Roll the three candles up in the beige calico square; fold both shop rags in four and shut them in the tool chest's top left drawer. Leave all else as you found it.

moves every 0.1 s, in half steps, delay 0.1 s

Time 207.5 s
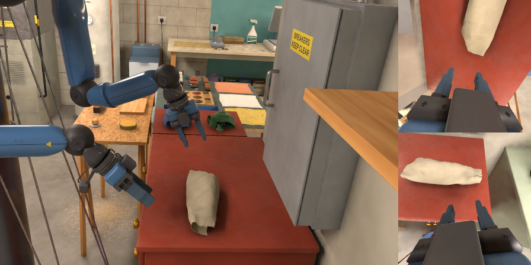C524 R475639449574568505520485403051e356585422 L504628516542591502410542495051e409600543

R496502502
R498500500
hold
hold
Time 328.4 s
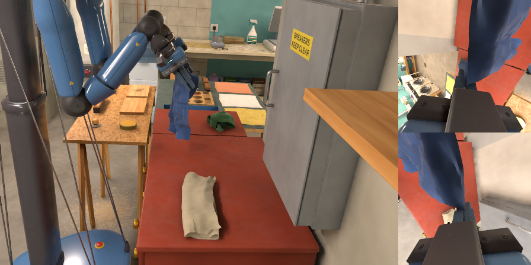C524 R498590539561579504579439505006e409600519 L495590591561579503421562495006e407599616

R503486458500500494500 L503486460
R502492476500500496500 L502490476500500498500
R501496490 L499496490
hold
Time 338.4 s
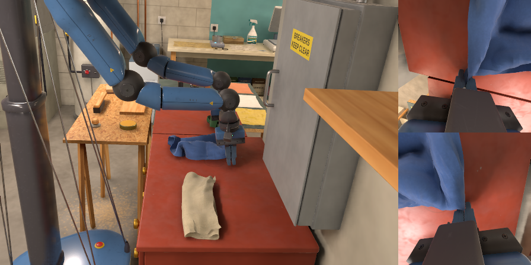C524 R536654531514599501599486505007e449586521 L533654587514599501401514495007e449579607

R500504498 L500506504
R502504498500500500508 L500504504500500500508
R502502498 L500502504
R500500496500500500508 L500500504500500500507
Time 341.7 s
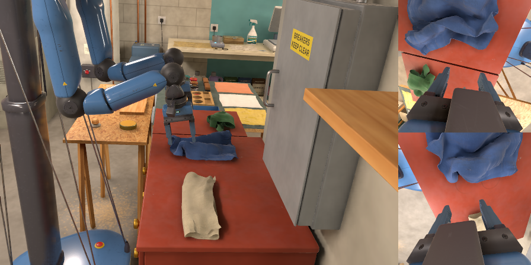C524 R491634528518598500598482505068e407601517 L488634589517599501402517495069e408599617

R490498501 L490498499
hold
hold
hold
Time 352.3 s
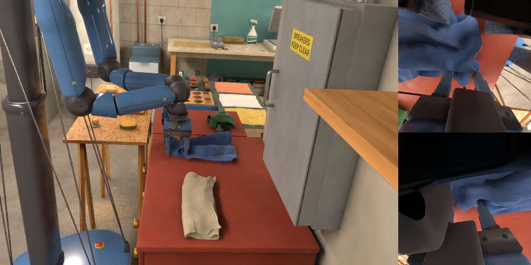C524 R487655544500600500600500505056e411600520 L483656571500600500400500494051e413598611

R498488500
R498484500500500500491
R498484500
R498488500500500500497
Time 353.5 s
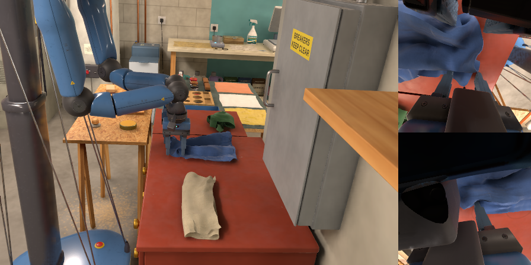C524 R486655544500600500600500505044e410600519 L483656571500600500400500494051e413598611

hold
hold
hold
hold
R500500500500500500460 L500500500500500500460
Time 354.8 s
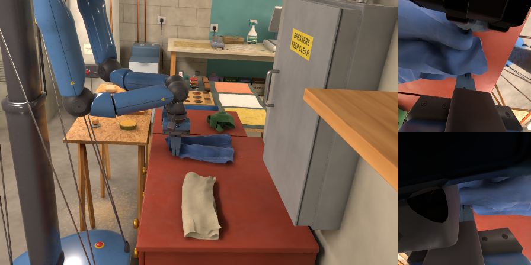C524 R486654544500600500600500505003e410600519 L483656571500600500400500494003e414597611

hold
R500498498 L500494502500500498500
R500494498500500498500 L500490504
R500488496500500496500 L502484506500500496500
R500480494500500494500 L502478506500500494500
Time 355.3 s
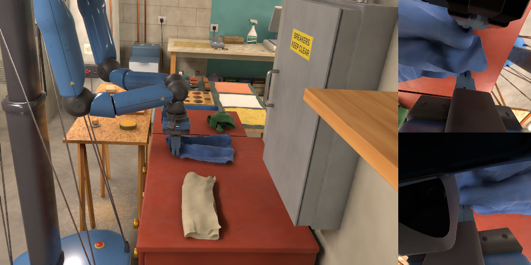C524 R486653544502600500600498505003e409600519 L483654572502600500400502494003e413598611

R501474492500500494500 L503472508502500494500
R501472490499500492500 L503470512501500492500
R501472488501500492500 L505468512501500492500
R501472486502500494500 L505470514502500494500
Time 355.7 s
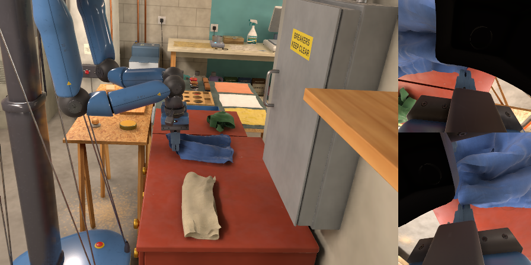C524 R487647542507600500600493505003e407601518 L484648574507600500400507495003e411598613

R501472482500500494500 L503470516500500494500
R503472480499500492500 L503472516500500494500
R501476484 L501476514502500494500
R499480486500500496500 L501478512502500494500
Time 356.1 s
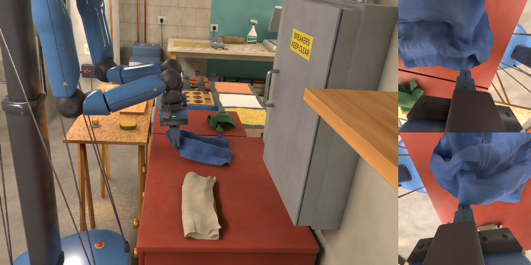C524 R487641538512599500599488505003e405601517 L484641577512599500401512495003e409599614

R501484490500500496500 L501484508
R502490494 L500492506500500498500
R500496496 L500496502
hold
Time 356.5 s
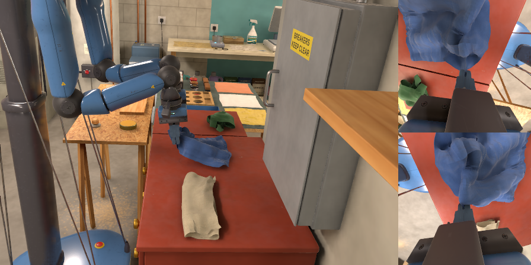C524 R487639536514599500599486505003e404601517 L485639578514599500401514495003e408599615

hold
L500500500
hold
R502494500500500498500 L502494502500500498500
R504486500502500494500 L504486502500500496500
R508470499501500490500 L508472501501500490500
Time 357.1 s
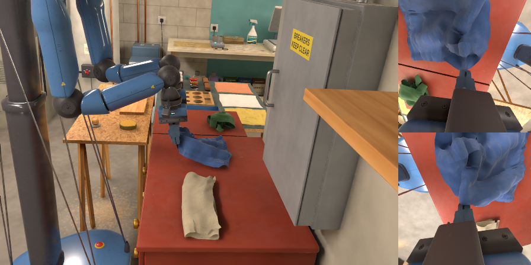C524 R487639536514599500599486505003e404601517 L485639578514599500401514495003e408599615

R514456499501500486500 L512456503501500486500
R518440499501500482500 L516442505501500482500
R520430497500500478500 L521430507502500478500
R522426496500500476500 L520424505502500476500
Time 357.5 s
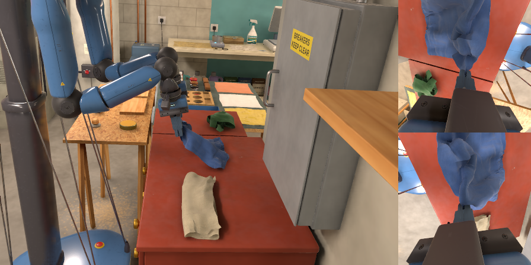C524 R491627536526596501596473505003e403601517 L488628579526596501404526495003e407599615

R524424496500500476500 L522424504500500476500
R524424498500500476500 L524426504500500476500
R524426498502500478500 L524426504502500478500
R524426498503500480500 L524424504503500480500
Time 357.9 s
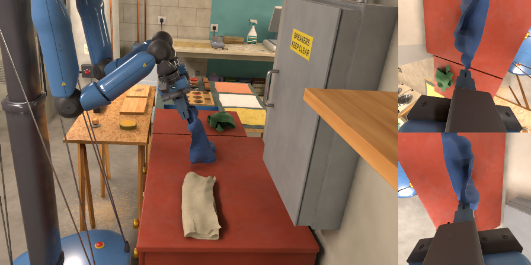C524 R496611535544590502590456505003e405601517 L493611580543590502410543495003e409599613

R526426500501500482500 L524424502501500482500
R524430502501500484500 L524430500501500484500
R520438503501500486500 L522438500501500486500
R516454501499500490500 L514454501501500490500
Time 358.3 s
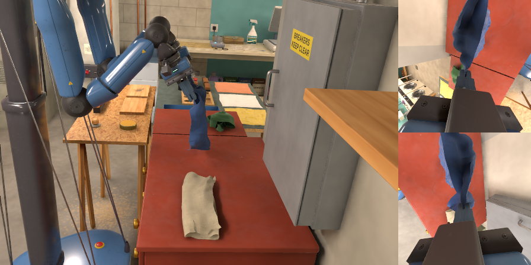C524 R500596535554584503584446504003e411600519 L498596581554584503416554496003e413598611

R510468499499500492500 L510470501501500492500
R504484500 L506484500
R502494500
hold
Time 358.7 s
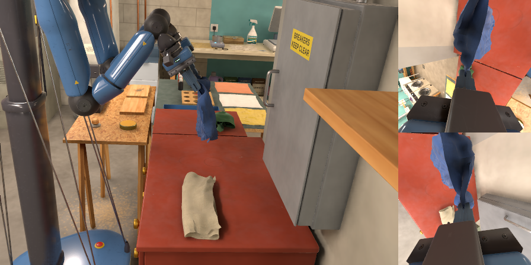C524 R503589535559581503581441504003e415599520 L500589581558581503419559496003e416596609

hold
hold
hold
hold
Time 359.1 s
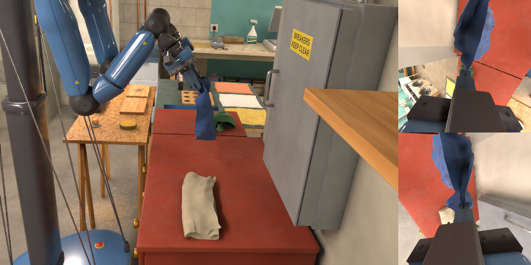C524 R503589535559581503581441504003e415599520 L500589581559581503419559496003e416596609

L498498502
R500500498 L498498504
R500498494 L500500506
R499498492 L500500506
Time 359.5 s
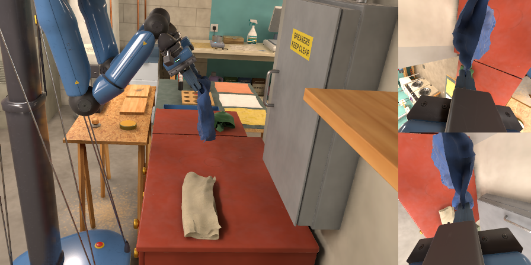C524 R503589535559581503581441504003e415599520 L500589581559581503419559496003e416596609

R499500492 L498500506
R499500492 L499498508
R499498490 L499498510
R501498488 L499500512500498500500
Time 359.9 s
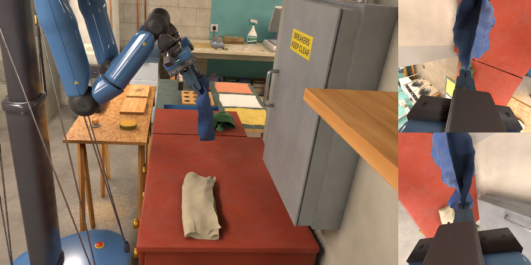C524 R503589534559581503581441504003e415599519 L500589583559581503419559496003e416597609

R500500502 L500500498
hold
hold
hold
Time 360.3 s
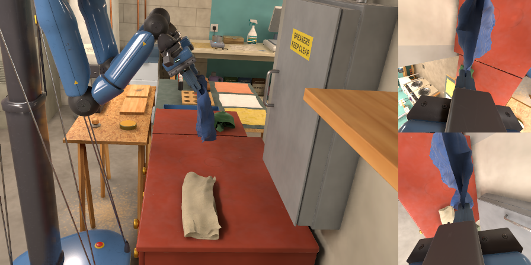C524 R503589534559581503581441504003e415599519 L500589582559581503419559496003e416597609

hold
hold
hold
hold
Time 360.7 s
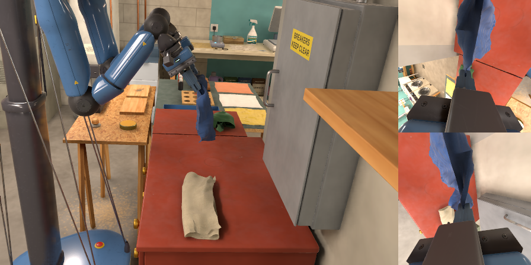C524 R503589534559581503581441504003e415599519 L500589583559581503419559496003e416597609

hold
hold
hold
R492502501 L492502503
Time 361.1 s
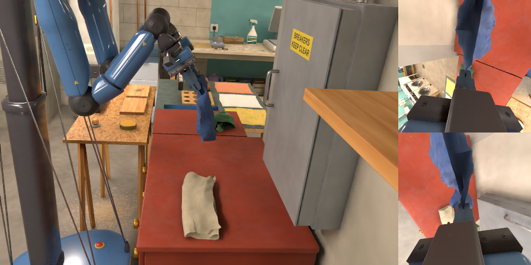C524 R503589534559581503581441504003e415599519 L500589582559581503419559496003e416597609

R484506501500500502500 L484506503500500502500
R472510502500500504500 L472510502500500504500
R458514501498500506500 L458516503500500506500
R448520502499500508500 L446520506501500508500
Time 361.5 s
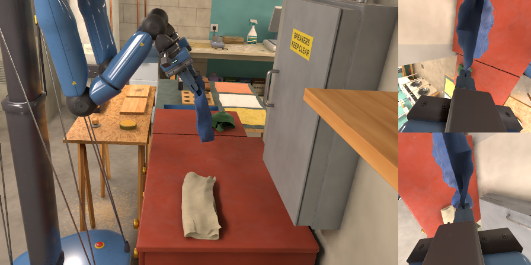C524 R500590534557582503582443504003e412600519 L497590583557582503418557496003e414597610

R444522504499500508500 L442524506501500508500
R446528504499500510500 L446528504499500510500
R454534503499500512500 L454534505499498512500
R468544502499500512500 L468544504499498514500
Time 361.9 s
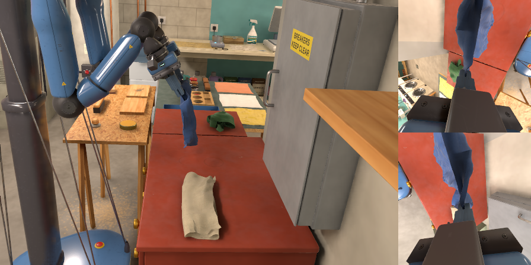C524 R488596535552585503585448505003e402601517 L485596584552585503415552496003e406600614

R480552501499500514500 L480552501499500514500
R492560499499500514500 L492558501501500514500
R500562500499500514500 L502560502501500514500
R508560499499500514500 L510560501499500514500
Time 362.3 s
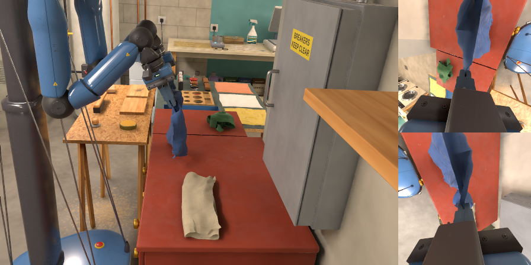C524 R483607535543590502590457505003e396601515 L480607584543590503410543495003e401600618

R518556499499500514500 L518556501499500514500
R528552500499500512500 L526552502499500512500
R532550502499500512500 L534550504499500512500
R536548501499500510500 L536550503499500512500
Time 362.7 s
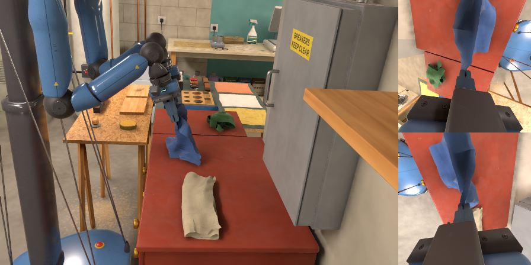C524 R488621535533595502594467506003e400601516 L485621584532595502406533495003e403600617

R538548501499500510500 L538548503499500510500
R538544501501500510500 L540544503501500508500
R542540501501500508500 L542542503501500508500
R544538501499500508500 L546538503499500508500
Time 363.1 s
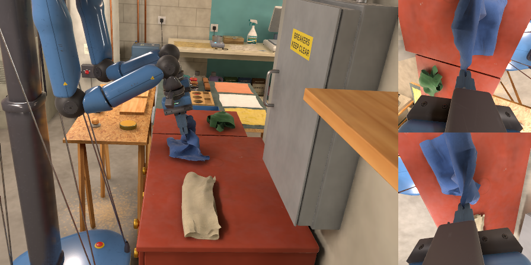C524 R495630536526597502597474506003e407601517 L492630585526597502403526495002e408599616

R548536503498500506500 L550536504500500506500
R550536502498500506500 L550534504500500506500
R550534502498500506500 L550534504500500506500
R550532502498500506500 L552534504500500506500
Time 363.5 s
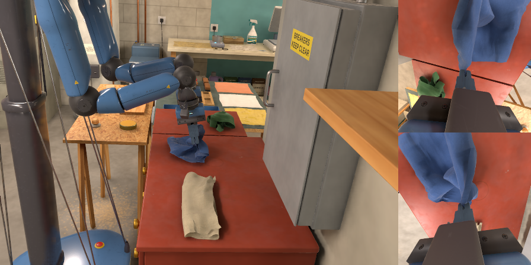C524 R506640536519598501598481506003e420598520 L503640585519598501402519495002e420596612

R552532502500500504500 L552532504500500506500
R552530502500500504500 L554528504498500504500
R554526502498500504500 L556526504498500504500
R556524502498500504500 L558524504500500504500
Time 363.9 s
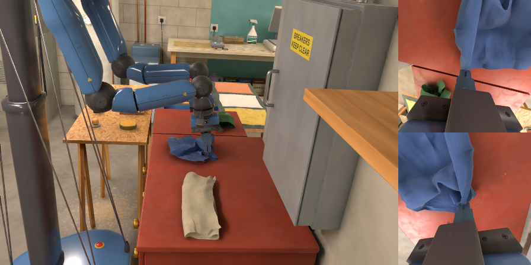C524 R516646537516599501599484506003e429596521 L513646586515599501401515495002e429592611

R556522502500500504500 L556522504500500504500
R550520502500500504500 L552520504
R544516503 L544516503500500502500
R530510502498500502500 L532510502
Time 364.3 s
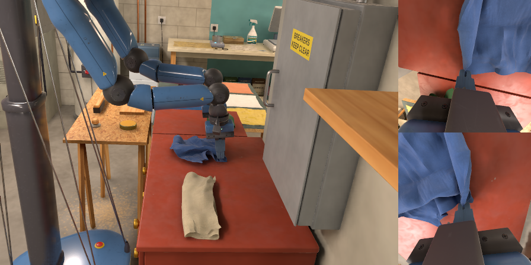C524 R528652538512599501599488506003e442589523 L525652587512599501401512494002e442585609

R518506499 L520504503
R508502499 L508500501500500500500
hold
hold
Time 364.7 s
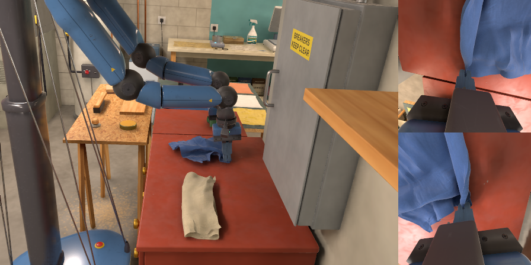C524 R533654538511599501599489506003e448586524 L530654587511599500401511494002e448580607

hold
L500500502500500502528
hold
L500500500500500500500
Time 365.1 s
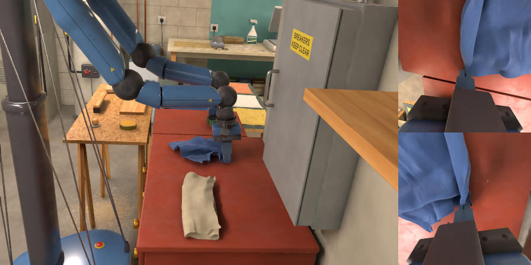C524 R533654538511599501599489506003e448586524 L530654587511599500401511494002e448580608

hold
hold
L500498500
hold
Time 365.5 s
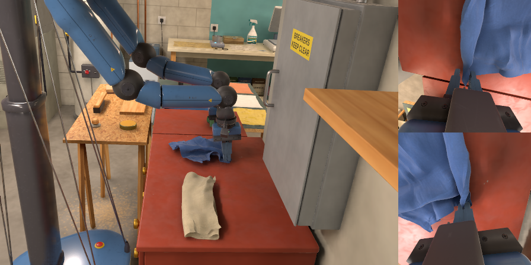C524 R533653538511599501599489506003e448586524 L530654587511599500401511494030e448580608

hold
hold
hold
L498490500500500500503
L496480500500498500507
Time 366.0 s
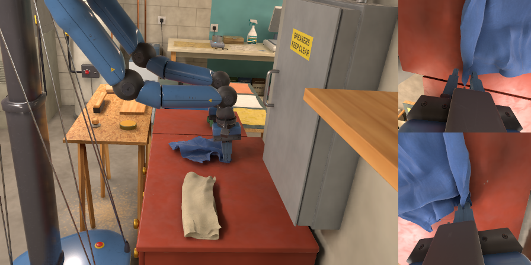C524 R533654538511599501599489506003e448586524 L530653587510599500401511494030e448580608

L490468497500496500500
L481456493500494500509
L467454486500492502500
L452460479498490504500
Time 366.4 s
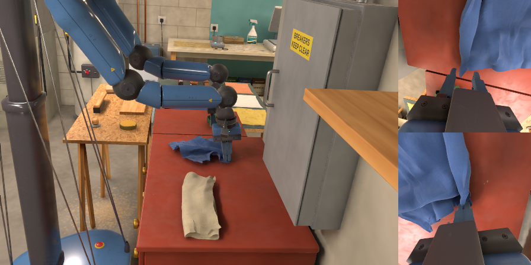C524 R533654538511599501599489506003e448586524 L527645586511599501401511491039e445582608

L440472474498488504500
L430480469498486504500
L425488467498486506500
L425494467498488506500
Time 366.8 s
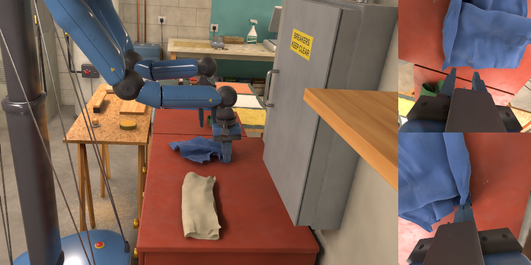C524 R533654538511599501599489506003e448586524 L513639580508600500402508481039e436588607

L426502469500488506500
L424510471500486506500
L424516471498486506500
L426518471498488506500
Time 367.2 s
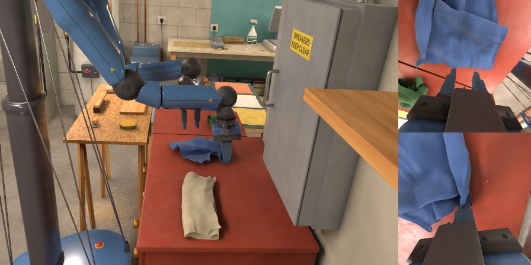C524 R533654538511599501599489506003e448586524 L496640573504600501404504471039e425593607

L432516475498488504500
L442514480500490504500
L461510485500494502500
L477506490500496502500
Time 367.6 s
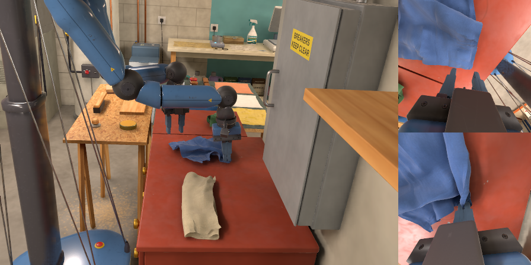C524 R533653538511599501599489506003e448586524 L482644568501600501407501464039e415597609

L488502495
hold
hold
hold
L500504500
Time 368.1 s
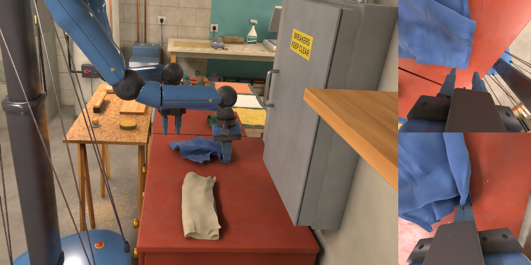C524 R533654538511599501599489506003e448586524 L480644567500600500407500462039e414597609

L502508498
L502516498
L502522496
L500528494
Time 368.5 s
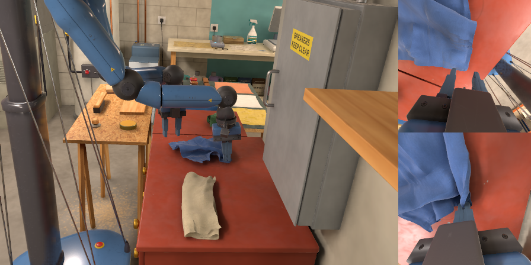C524 R533654538511599501599489506003e448586524 L480648567500600501407500462039e414597609

L500530494
L500528496
L502524496
L502516496
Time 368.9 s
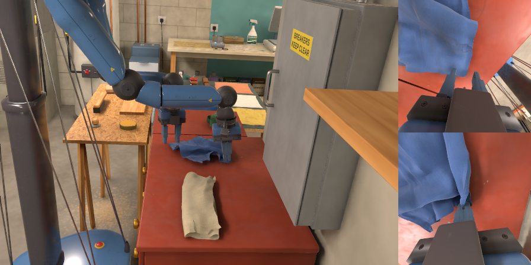C524 R533653538511599501599489506003e448586524 L481653566500600501407500462039e414597609

L500510498
L500504498
hold
hold
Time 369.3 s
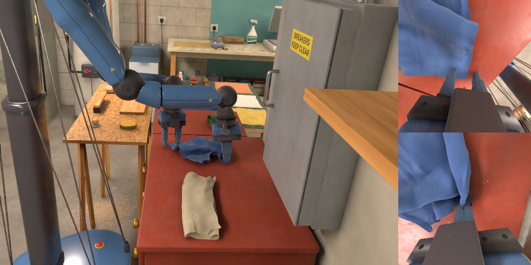C524 R533653538511599501599489506003e448586524 L481655565500600500407500462039e414597609

hold
L500502500
L500504500
L500506500
L500506500
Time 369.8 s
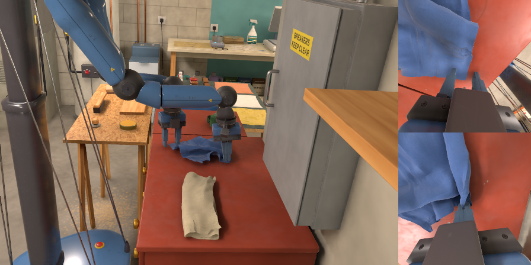C524 R533654538511599501599489506003e448586524 L481656565500600500407500462039e414597609

L500506500
L498506500
hold
hold
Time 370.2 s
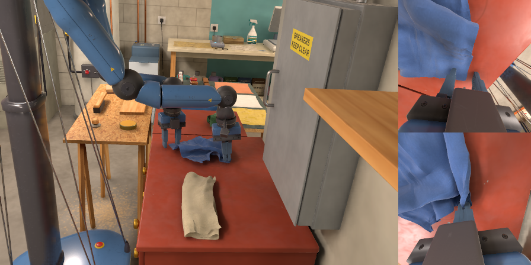C524 R533653538511599501599489506003e448586524 L481656565501600501407501462040e414597609

L500506500498500502496
hold
L498508500500500500493
L498506500
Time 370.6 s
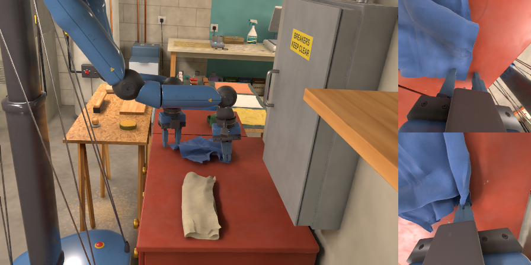C524 R533653538511599501599489506003e448586524 L481657565501600500407501462033e414597609

hold
hold
L498506500500500502496
hold
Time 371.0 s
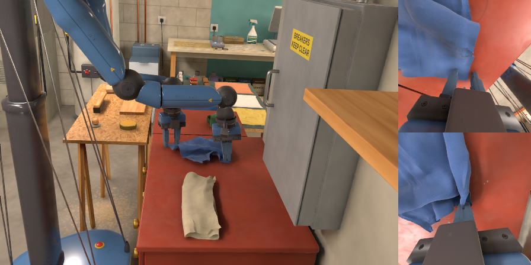C524 R533653538511599501599489506003e448586524 L481656565501600500407501462029e414597609

hold
hold
L498506500498500502495
hold
hold
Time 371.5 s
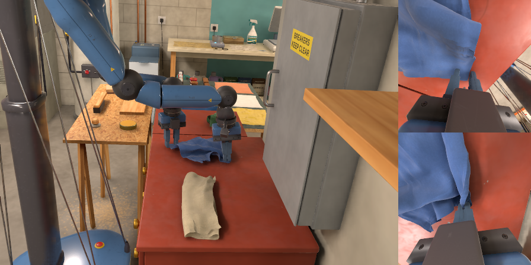C524 R533653538511599501599489506003e448586524 L481656565501600500407501462024e414597609

hold
L496506502500500502496
hold
hold
